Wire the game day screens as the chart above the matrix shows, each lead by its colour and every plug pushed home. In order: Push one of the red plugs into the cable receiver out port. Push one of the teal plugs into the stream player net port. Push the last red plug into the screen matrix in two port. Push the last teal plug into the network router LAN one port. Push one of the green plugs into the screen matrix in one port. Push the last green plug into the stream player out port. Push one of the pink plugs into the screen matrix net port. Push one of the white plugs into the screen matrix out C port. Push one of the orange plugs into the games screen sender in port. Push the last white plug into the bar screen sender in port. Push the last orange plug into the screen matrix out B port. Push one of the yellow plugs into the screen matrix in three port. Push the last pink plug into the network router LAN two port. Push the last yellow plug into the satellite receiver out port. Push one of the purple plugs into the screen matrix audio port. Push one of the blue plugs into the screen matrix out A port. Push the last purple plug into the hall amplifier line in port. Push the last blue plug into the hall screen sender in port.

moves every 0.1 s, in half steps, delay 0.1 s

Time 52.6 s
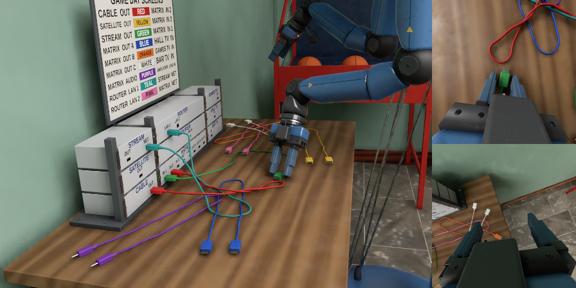C517 R552549678449582527547500588094e627533605 L532607520470586460419500559020e604533490

hold
hold
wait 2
L496466498500504500500
L491430493500508500500
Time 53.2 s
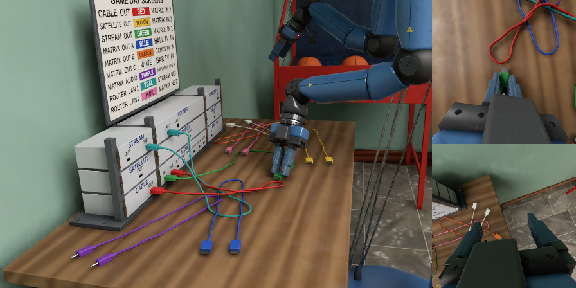C517 R552549678449582527547500588094e627533605 L532607520470586460420500560019e605533489

L476414480500516500500
L457408468498526500500
L443410459498534500500
L436416454498540502500
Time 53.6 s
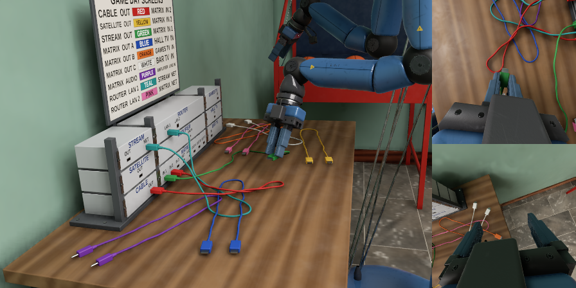C517 R552549678449582527547500588094e627533605 L525588515465587465430500571019e610533487

L426430446498544502500
L419444441498546502500
L413462438498548502500
L409476436498548504500
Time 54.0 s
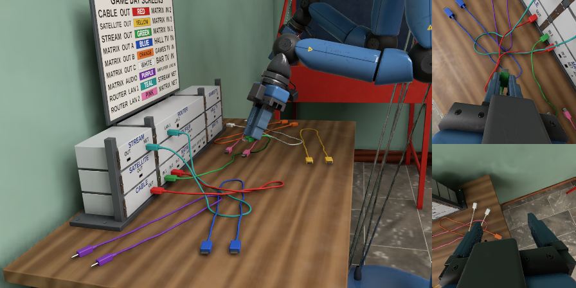C517 R552549678449582527547500588094e627533605 L508574503455587479458500591019e610533492

L407488434500548504500
L407496434500548502500
L407500434500546502500
L409502434500544502500
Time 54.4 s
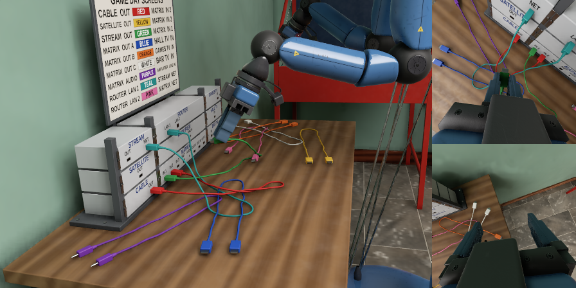C517 R552549678449582527547500588094e627533605 L488572489449586497493500600019e594534495

L411504434498540500500
L409506436498536500500
L410508444500530502500
L414508455500524502500
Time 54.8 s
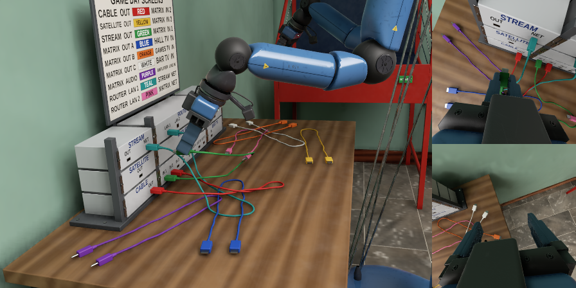C517 R552549678449582527547500588094e627533605 L468573474450586512523500597019e572529487

L423504479500514500500
L438500503
L465500509
hold
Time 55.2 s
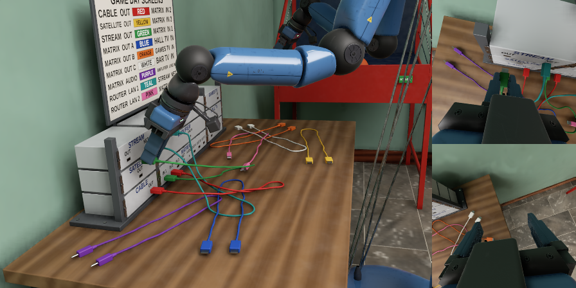C517 R552549678449582527547500588094e627533605 L452574471451585517531499595019e558523483

hold
hold
hold
hold
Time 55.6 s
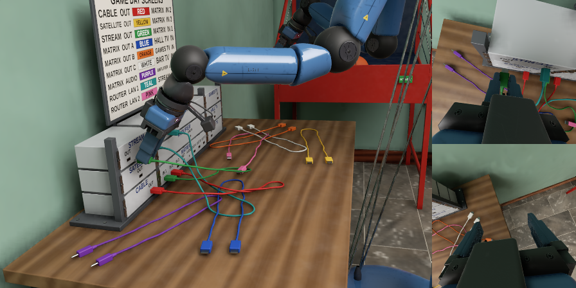C517 R552549678449582527547500588094e627533605 L452574471450585516531500595019e558523483

L490500503498500500500
L482500504498500498500
L482498504498502498500
L488498503
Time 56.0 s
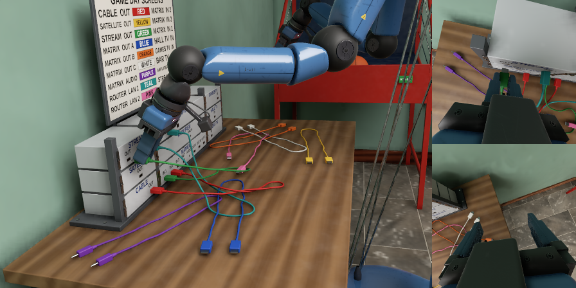C517 R552549678449582527547500588094e627533605 L449574472451586516531500595019e555521483

L490500503
L490498503
L490500503
L488500503
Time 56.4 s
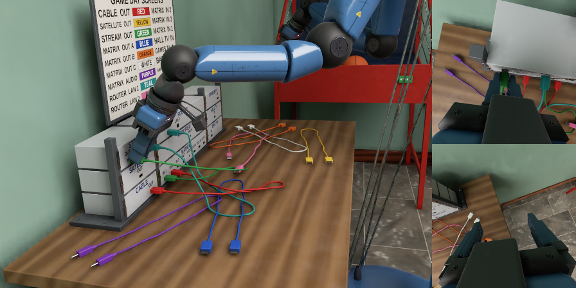C517 R552549678449582527547500588094e627533605 L448574472452586516532500595019e553520483

L486500505
L482500504
L479500506
L477500506
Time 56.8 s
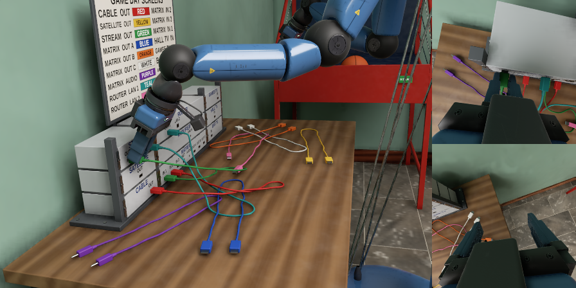C517 R552549678449582527547500588094e627533605 L447574473453587516532500595019e551519483

hold
L488500503
L496500500
L506500499
